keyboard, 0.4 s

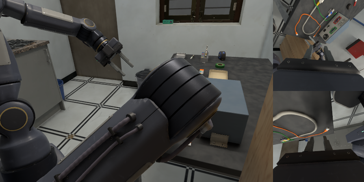R 48 450 559, -56 71 42, -60 0 -80, 32. L -54 268 691, 69 66 -29, 72 -59 37, 38. Camera 1320, -3 47 88, 100 5 0

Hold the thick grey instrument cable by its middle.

R> d6 f15 w3 k1 q1 L> d8 f4 w1 i1 e1 j1
